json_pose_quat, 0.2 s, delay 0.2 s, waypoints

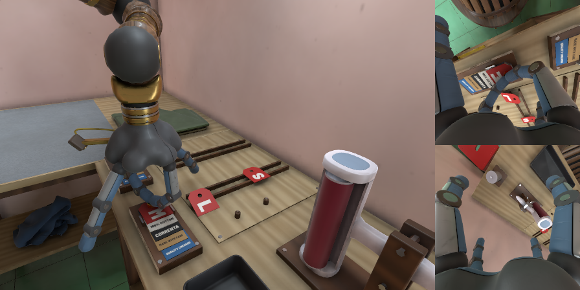R 645 -424 317, 0 0 -100, 0 100 0, 195, tips 0 -110 179, 109 0 179, 0 109 179, -109 0 179. L 388 7 30, 1 0 -100, -45 89 -1, 0, tips 0 7 162, 137 0 165, 0 -9 162, -136 0 165. Camera 304 -397 365, 44 77 -45, 87 -48 3
{"right": {"position": [0.645, -0.424, 0.317], "rotation": [0.001, 0.000, -1.000, 0.000], "gripper": 0.195, "thumb": [0.000, -0.110, 0.179], "index": [0.109, 0.000, 0.179], "middle": [0.000, 0.109, 0.179], "ring": [-0.109, 0.000, 0.179]}, "left": {"position": [0.388, 0.007, 0.030], "rotation": [0.003, -0.233, 0.972, -0.003], "gripper": 0.000, "thumb": [0.000, 0.007, 0.162], "index": [0.137, 0.000, 0.165], "middle": [0.000, -0.009, 0.162], "ring": [-0.136, 0.000, 0.165]}}

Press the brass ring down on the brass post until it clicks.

{"right": {"rotation": [0.001, 0.000, -1.000, 0.001]}, "left": {"position": [0.384, 0.012, 0.055], "rotation": [0.001, -0.234, 0.972, -0.003], "gripper": 0.085, "thumb": [0.000, 0.054, 0.179], "index": [0.145, 0.000, 0.158], "middle": [0.000, -0.054, 0.179], "ring": [-0.146, 0.000, 0.158]}}
